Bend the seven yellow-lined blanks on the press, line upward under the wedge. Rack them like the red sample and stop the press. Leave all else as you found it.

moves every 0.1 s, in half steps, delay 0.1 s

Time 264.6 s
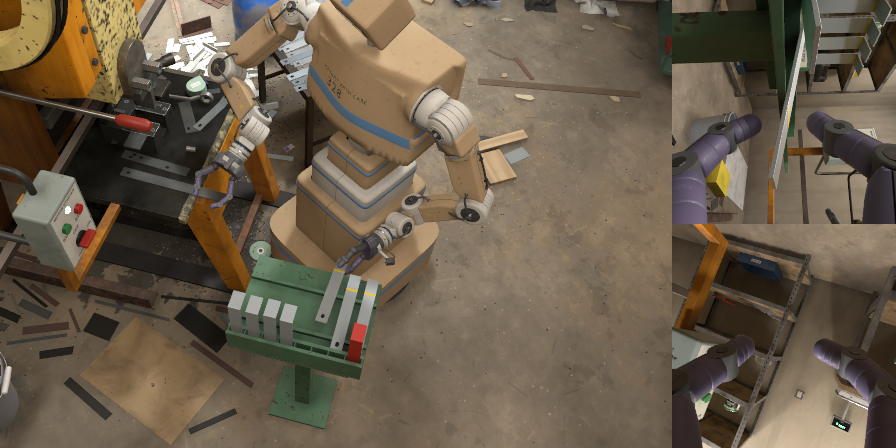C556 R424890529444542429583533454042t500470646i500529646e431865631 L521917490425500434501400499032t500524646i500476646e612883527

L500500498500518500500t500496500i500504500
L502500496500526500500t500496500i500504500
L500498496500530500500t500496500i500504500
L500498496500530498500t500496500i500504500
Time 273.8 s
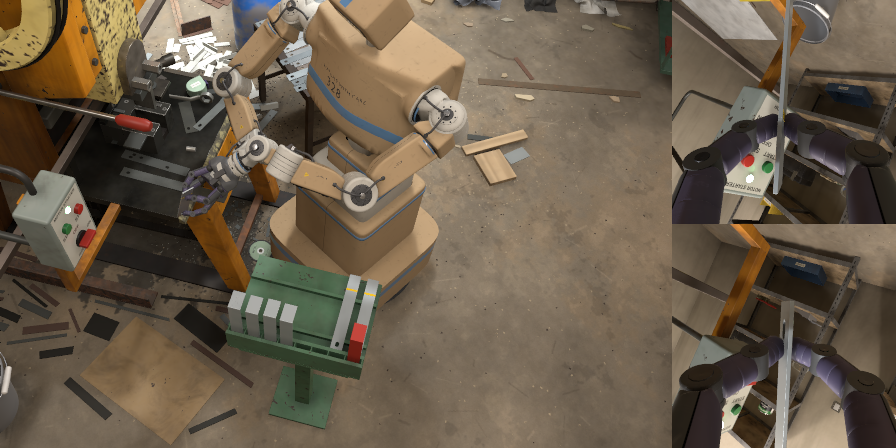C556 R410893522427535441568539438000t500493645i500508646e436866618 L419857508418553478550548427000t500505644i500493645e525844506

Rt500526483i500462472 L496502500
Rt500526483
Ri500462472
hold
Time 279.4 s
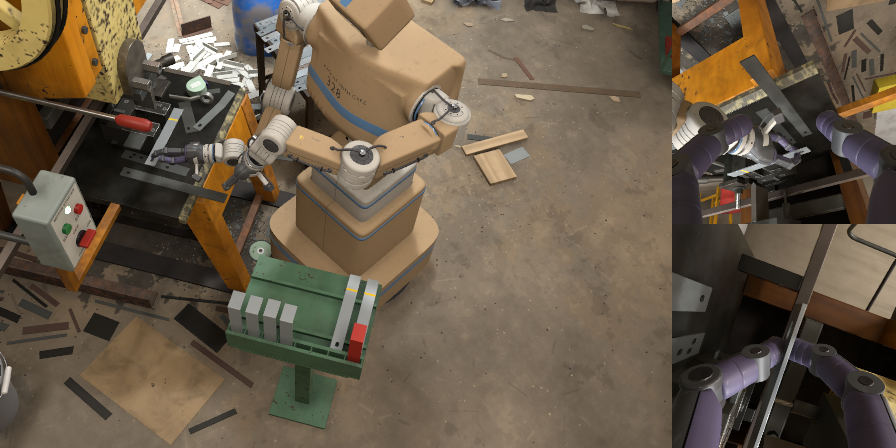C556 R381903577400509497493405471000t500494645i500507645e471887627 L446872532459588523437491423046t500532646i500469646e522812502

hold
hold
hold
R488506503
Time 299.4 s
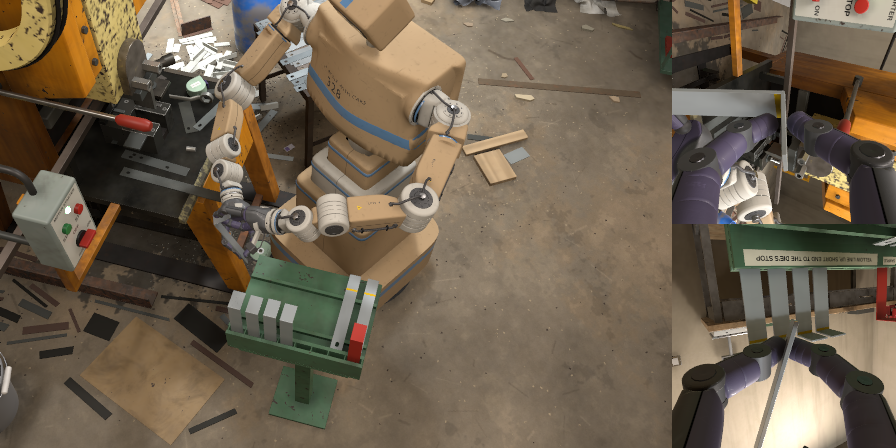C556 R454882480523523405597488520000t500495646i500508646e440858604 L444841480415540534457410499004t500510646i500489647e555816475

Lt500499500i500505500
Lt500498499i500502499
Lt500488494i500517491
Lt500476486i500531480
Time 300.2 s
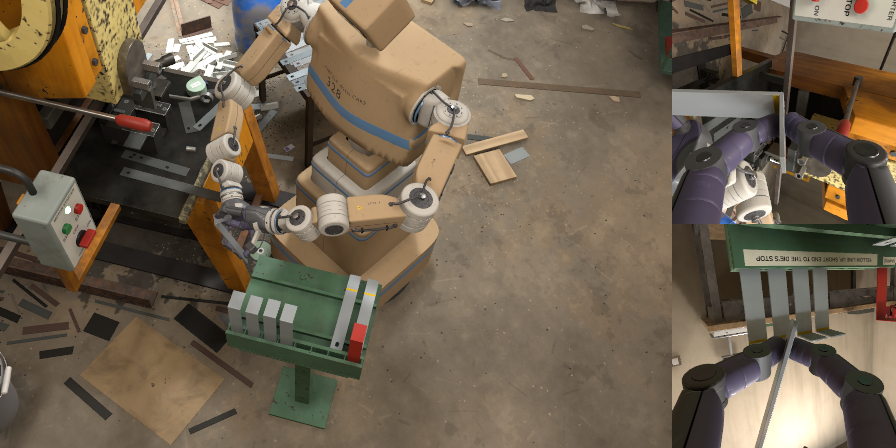C556 R454882480523523405597488520000t500495646i500508646e440858604 L444841480415540534457410499000t500506645i500493646e555816475

hold
hold
hold
Rt500518490i500474485
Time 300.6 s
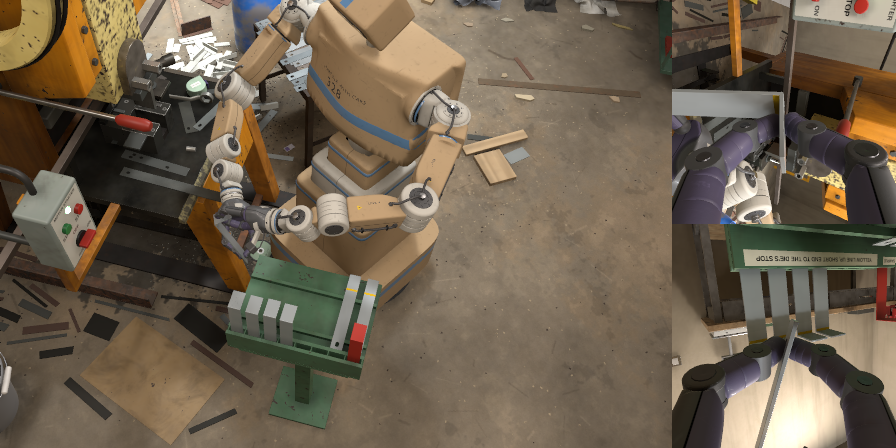C556 R454882480523523405597488520000t500495646i500508646e440858604 L444841480415540534457410499000t500506645i500493646e555816475

R496502502t500503498i500495498
Rt500498500i500501500
R498500504t500497500i500503500
R496500506t500492500i500507500 L500500498
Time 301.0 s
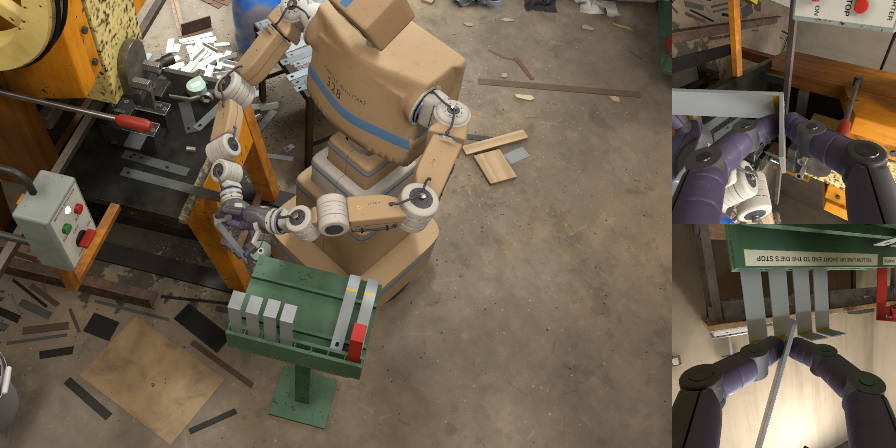C556 R454882480523523405597488520001t500492646i500509647e440859604 L444841480415540534457410499000t500506645i500493646e555816475

R495500514t500478499i500521499 L502496496500496502500
R490500527502502500500t500478499i500518500 L511492491498490504500
R485498539502504502500t500487500 L523494486496484504500
R478498554502508506500 L537496481496478504500
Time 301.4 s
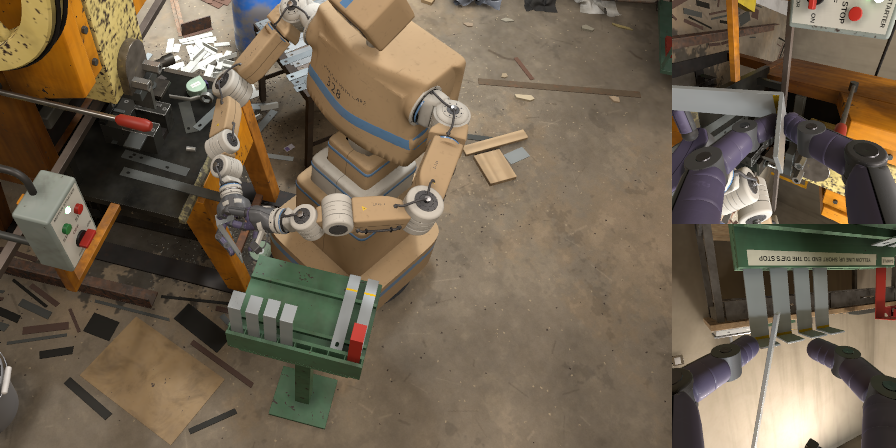C556 R453881483522524405597488519034t500474646i500524646e438859607 L445840479413539530458409498000t500505645i500493646e558817474

R473500562505512508500 L546500476494472506500
R467506567509518511500 L556506471493468509500
R463508567511524513500 L566512467493464509500
R461512563511528515500 L568514467493464509500
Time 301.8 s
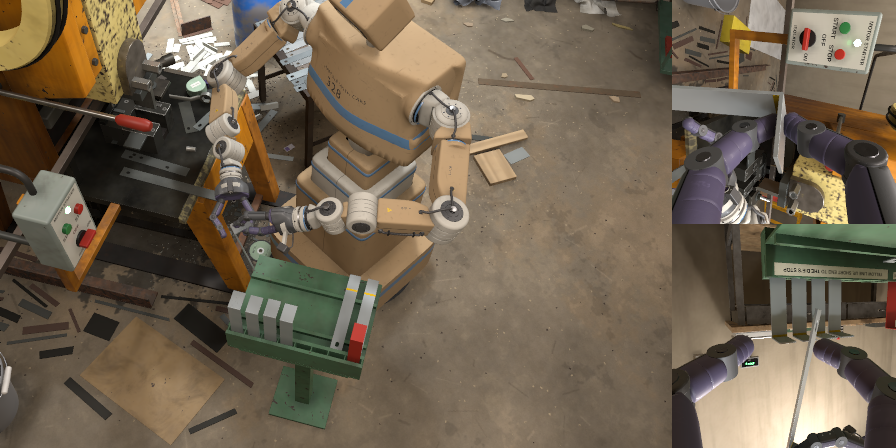C556 R447881498509530405600495508042t500470646i500529646e432862620 L457840473407535508464407493000t500505645i500493646e573821471

R459518561511532517500 L568514467493462509500e600514502
R458518557512532519500 L568514469493462509500
R458520554514532519500e503508514 L566516469493464509500
R458520554514534521500e506506506 L566516467493462509500
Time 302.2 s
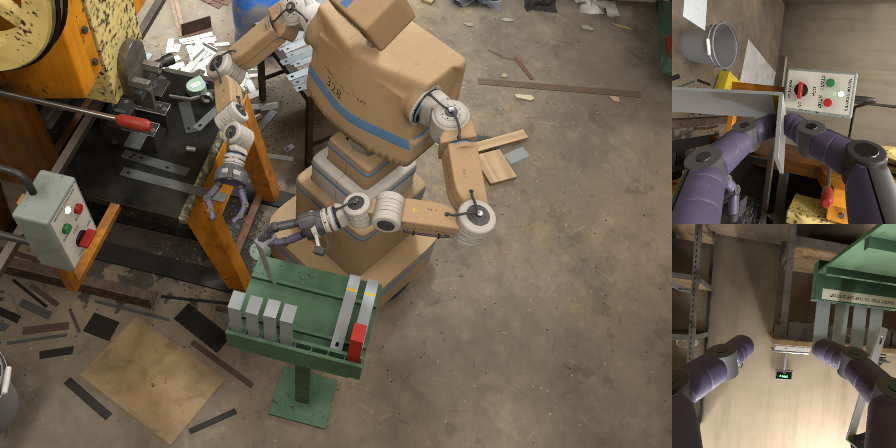C556 R438884511484537409599508486042t500470646i500529646e430865631 L473842465406528480473404490000t500505645i500493646e589824471

R458518554514534521500 L565516465493462509500
R460520553514532519500 L564514467493462509500
R462520549511530517500 L563516465493462509500
R465516539509526513500 L557516459493464509500
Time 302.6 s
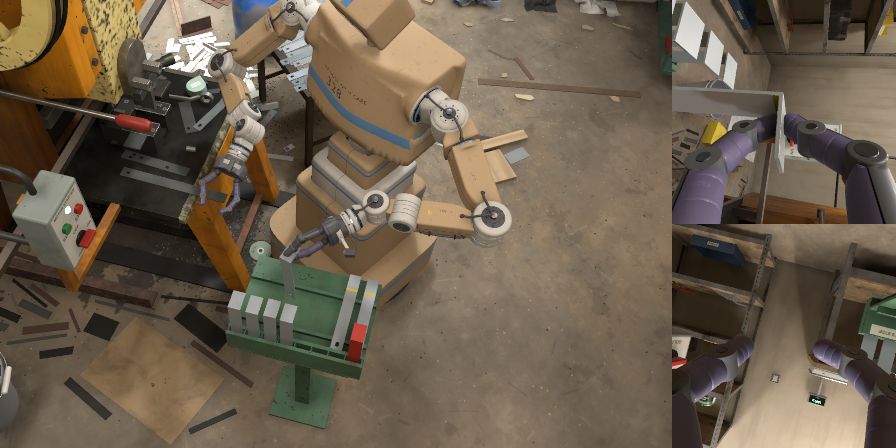C556 R430887523458542420590524465042t500470646i500529646e431866635 L488845457414520453483402489000t500505645i500493646e601828473

R470514530509520511500 L548516450493466509500
R476510520507514509500 L535516439494472506500
R481508512502510506500 L523514432494476504500
L507512431494484504500
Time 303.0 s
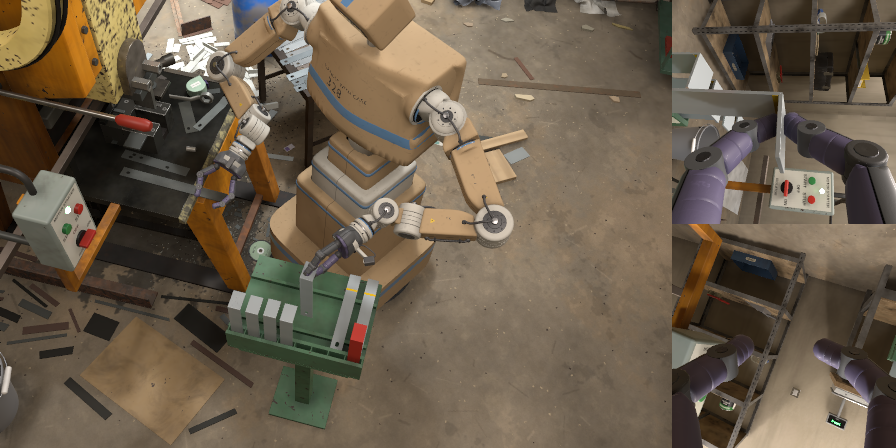C556 R425889529446542427584532456042t500470646i500529646e430865633 L498848447424515436490401489000t500505645i500493646e605834476

L493512434496490502500
L487508443
L486506453500498500500
L488506471
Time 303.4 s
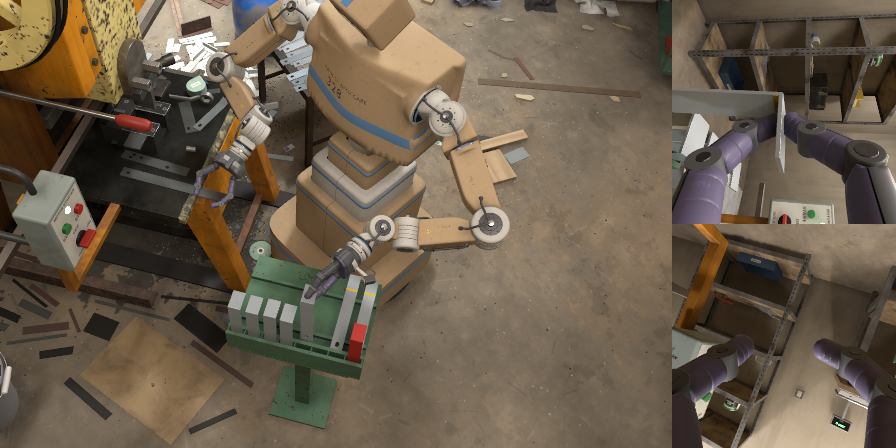C556 R425890530444542429583533454042t500470646i500529646e430864631 L498850432430512430492401491000t500505645i500493646e603836475

L491504483
Lt500474483i500539470
L496500498
hold
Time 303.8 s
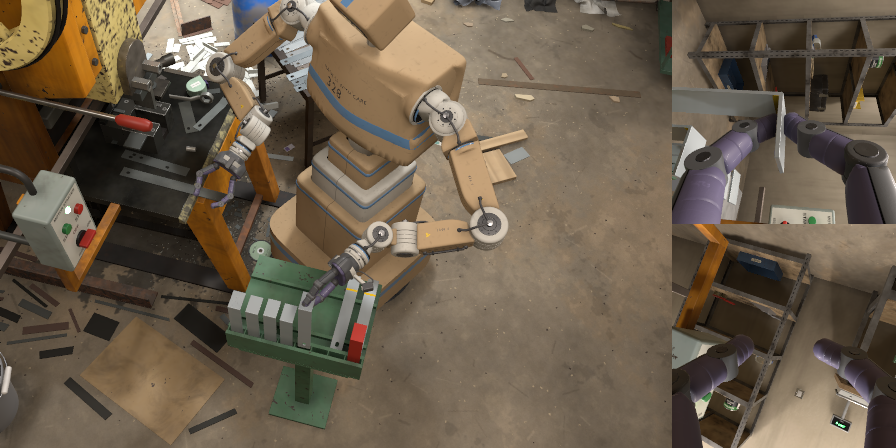C556 R425890530444542429582533454042t500470646i500529646e430864631 L497850428430512430492401491000t500505645i500493646e602836475

hold
hold
R492504499
R492504497
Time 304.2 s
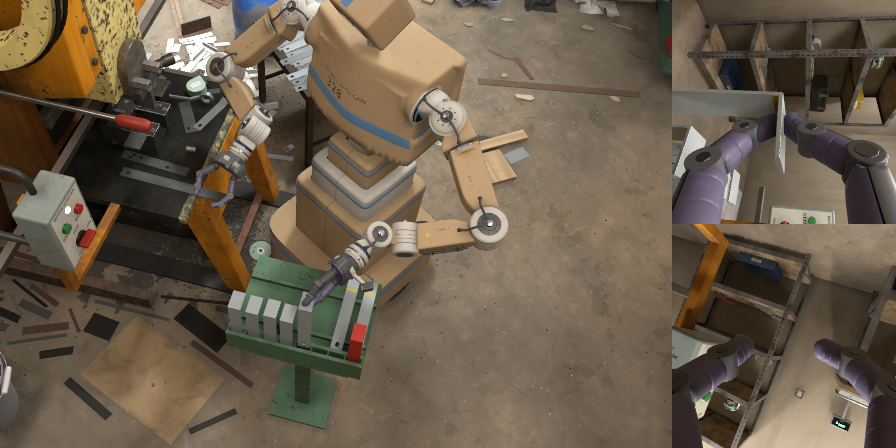C556 R425889530444542429582533454042t500470646i500529646e430864631 L497850428430512430492401491000t500505645i500493646e602835475

hold
hold
hold
hold
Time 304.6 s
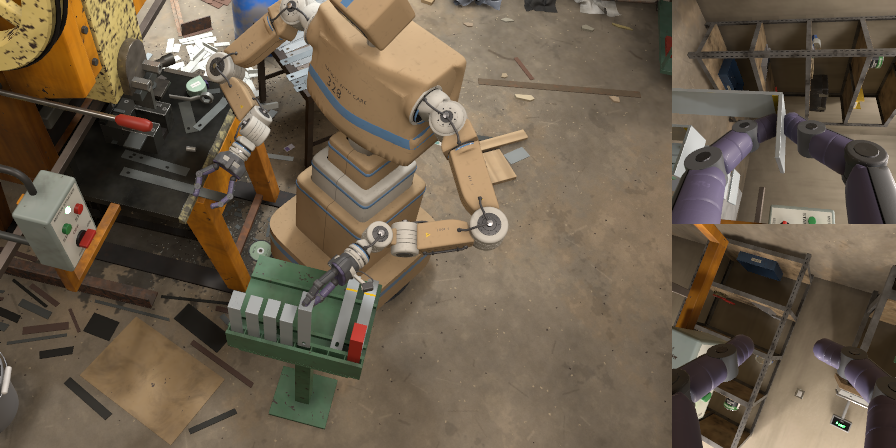C556 R424890529444542429582533454042t500470646i500529646e430864631 L497850428430512430492401491000t500505645i500493646e602835475

hold
hold
hold
hold
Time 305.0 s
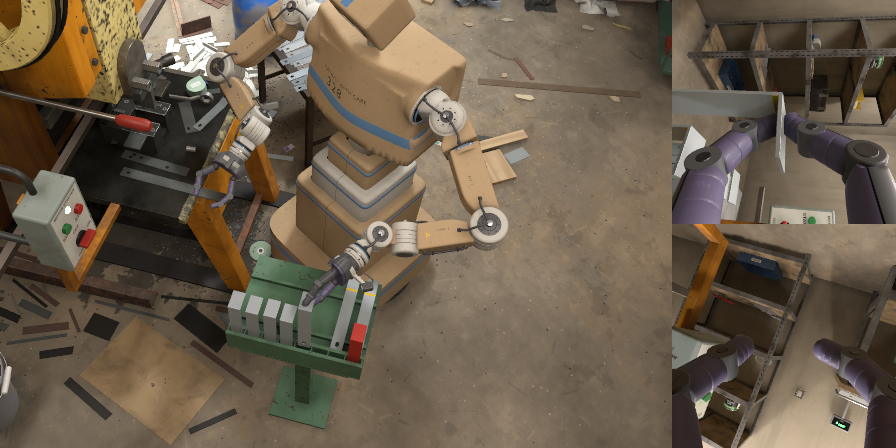C556 R424890529444542429582533454042t500470646i500529646e430864631 L497850428430512430492401491000t500505645i500493646e602835475

hold
hold
hold
hold
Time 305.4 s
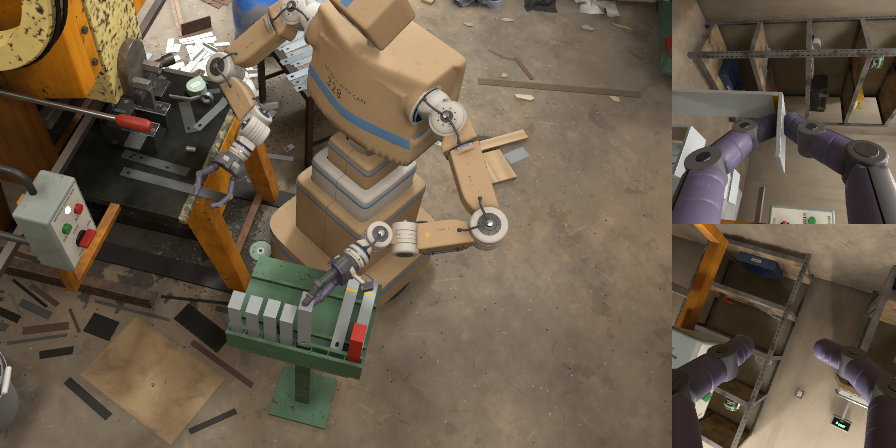C556 R424890529444542429582533454042t500470646i500529646e430864631 L497850428430512430492401491000t500505645i500493646e602835475

L496502500502500500500
hold
L496504500504500498500
hold
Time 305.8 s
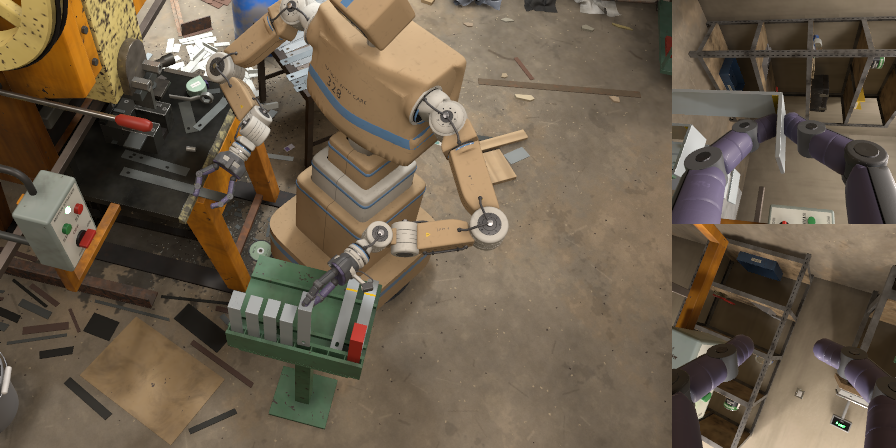C556 R424890529444542429582533454042t500470646i500529646e430864631 L497851428430513430492401490000t500505645i500493646e602835475

L496506502
L496510502
L496520500
L496530500
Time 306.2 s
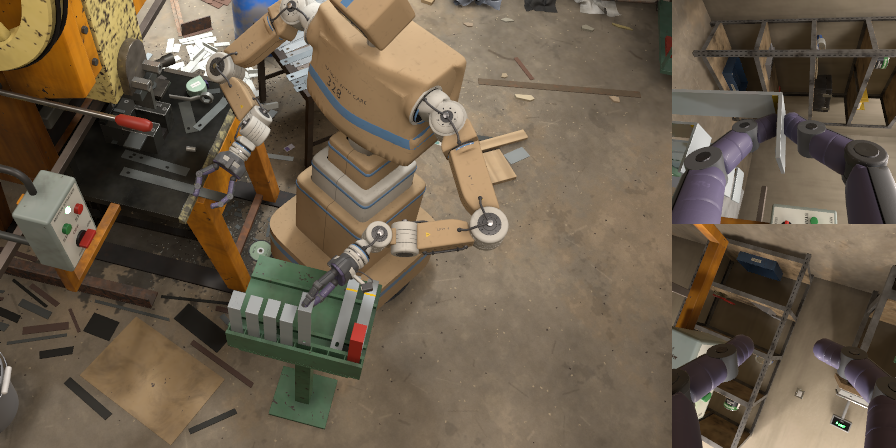C556 R424890529444542429582533454042t500470646i500529646e430864631 L497852429430514430492401489000t500505645i500493646e602835475

L496538500
L496546500
L496554500
L498562502e502518506
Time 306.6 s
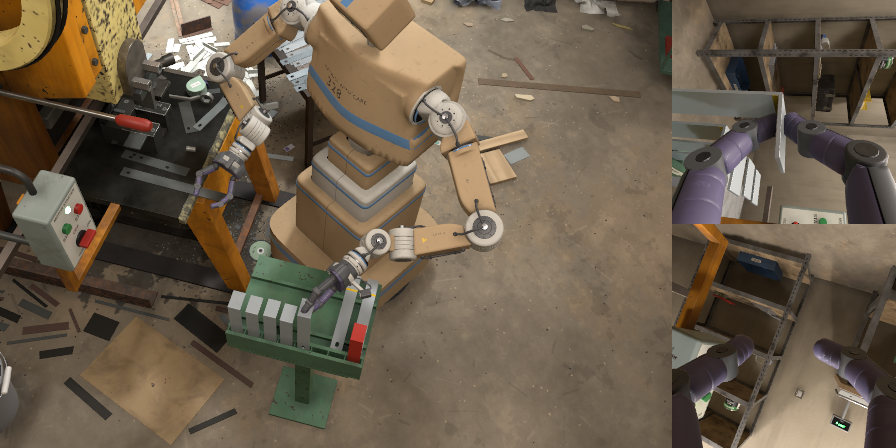C556 R424890529444542429582533454042t500470646i500529646e430864631 L496860429430514430492401489000t500505645i500493646e600839476

L498558504
L498546502
L498532502
L496518504
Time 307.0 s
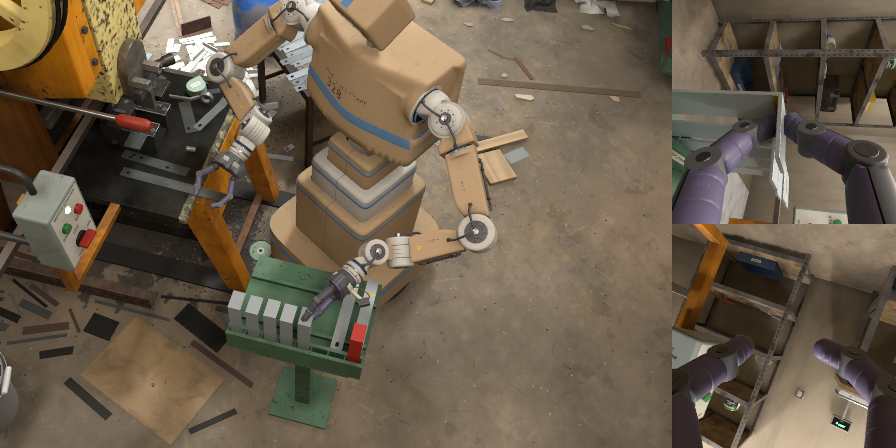C556 R424890529444542429582533454042t500470646i500529646e430864631 L497870429430514430492401489000t500505645i500493646e598844477

L496510502
hold
hold
hold
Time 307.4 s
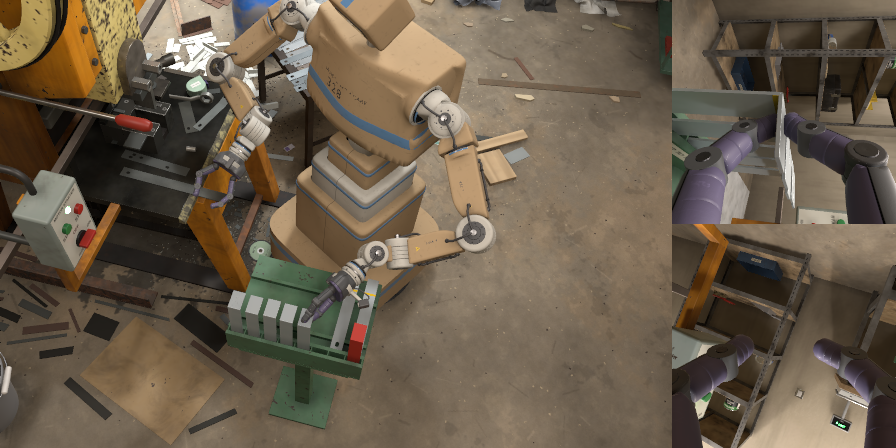C556 R424890529444542429582533454042t500470646i500529646e430864631 L497873429430514430492401489000t500505645i500493646e597845477

hold
L498500500
Lt500475484i500540469
L498500502
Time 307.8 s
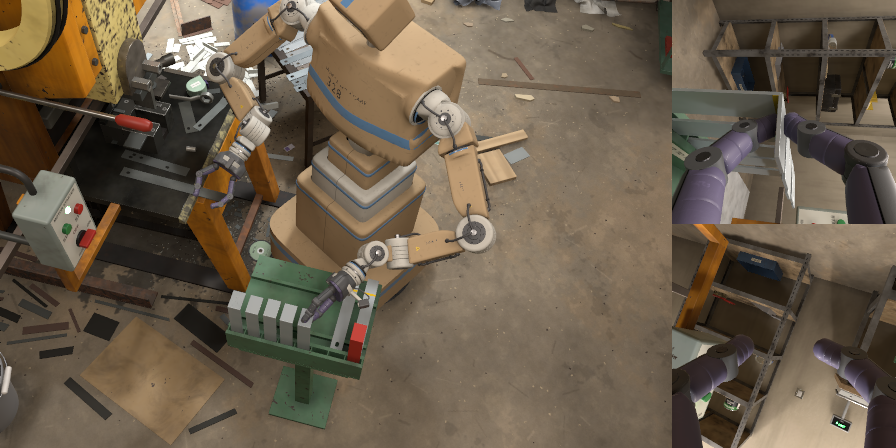C556 R424890529444542429582533454042t500470646i500529646e430864631 L497873429430514430492401489000t500505645i500493646e598845477

L498500502
hold
hold
hold
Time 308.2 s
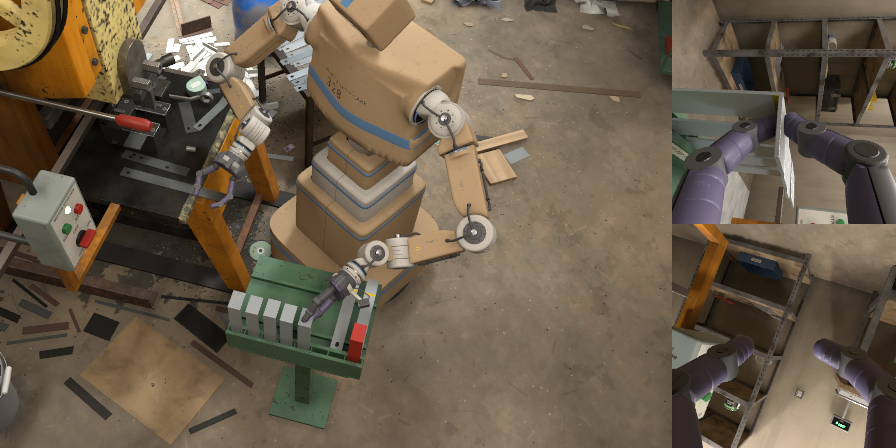C556 R424890529444542429582533454042t500470646i500529646e430864631 L497873429430514430492401489000t500505645i500493646e598845477

L498502500t500477486i500537473
L498504500t500489495i500519491
Lt500501500i500500501
Lt500503500i500498500
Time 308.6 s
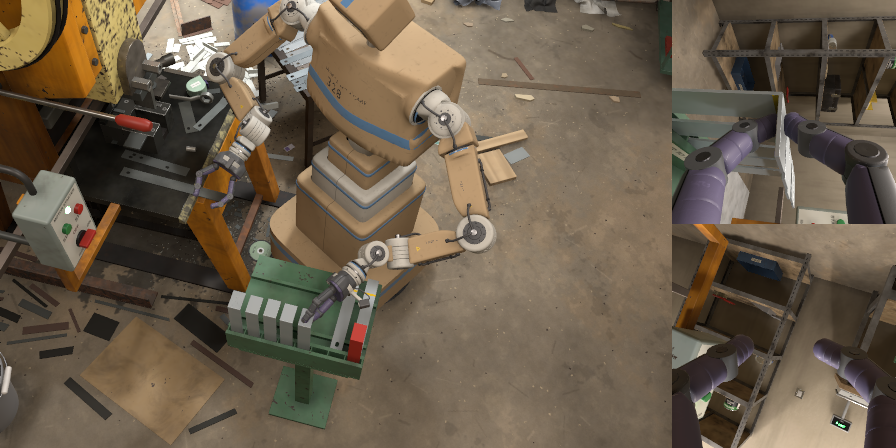C556 R424890529444542429582533454042t500470646i500529646e430864631 L497873429430514430492401489000t500506645i500492646e598845477

L502500506t500504499i500496499
L509500513t500513500i500487499
L520498526500502500500t500515500i500483499
L531500540t500512501i500487500
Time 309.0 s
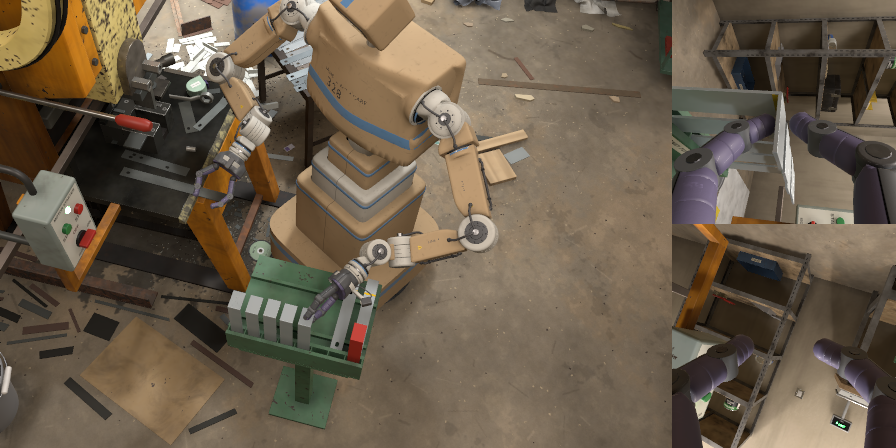C556 R424890529444542429582533454042t500470646i500529646e430864631 L499872431430514430492401489015t500516645i500484646e599845477

L544504553498506502500i500494501
L551514566498512502500i500500501
L554526576496516504500
L555538580494520506500
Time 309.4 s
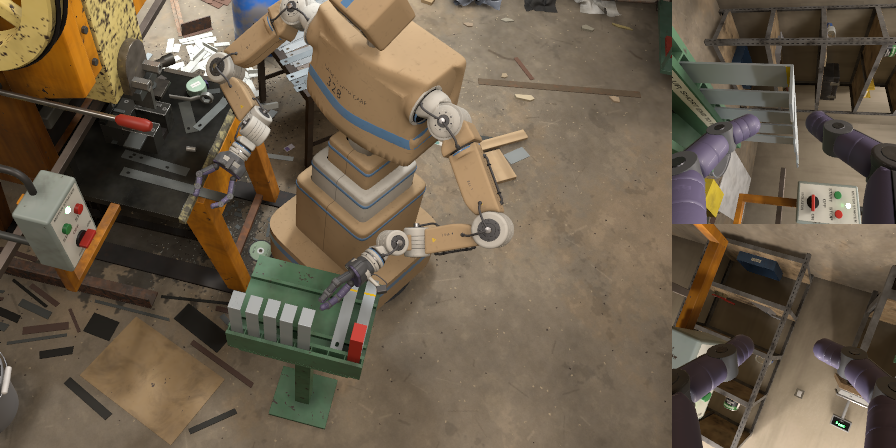C556 R424890529444542429582533454042t500470646i500529646e430864631 L509874443425513435492401490032t500524646i500475647e608844480

L555548582493524507500
L553552584493528509500
L553556586493528509500
L551554582493526507500
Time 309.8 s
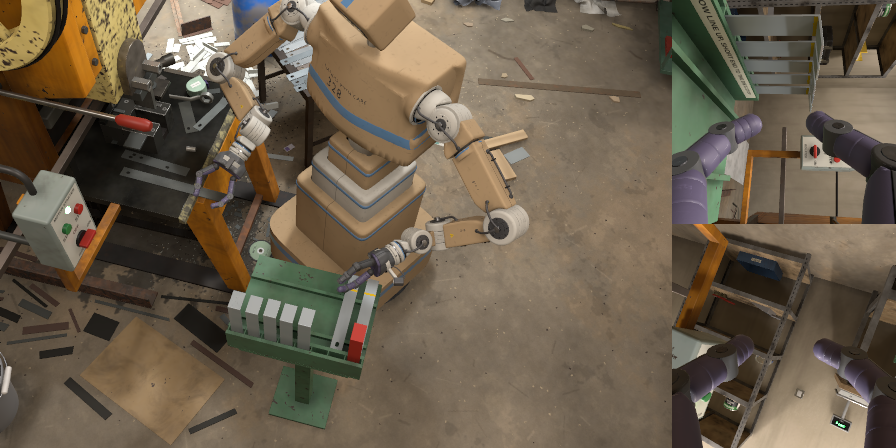C556 R424890530444542429582533454042t500470646i500529646e430865631 L521883461415506448496400495031t500524646i500476647e617845485

L546548575494524506500e515512517
L537538561496520506500
R492504497 L523526542496514504500
L512518525498508502500
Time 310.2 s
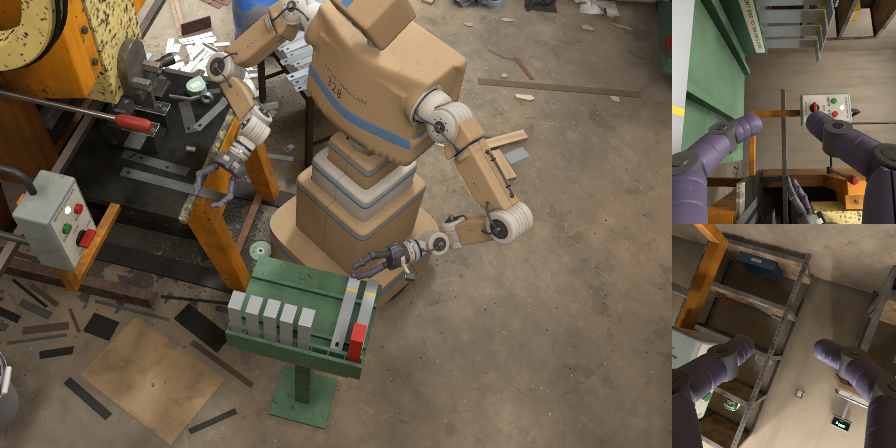C556 R424890530444542429582533454042t500470646i500529646e430864631 L530892476407501462500400499031t500524646i500476647e621848489

L503510512
L498502504500502500500
R492502499
hold
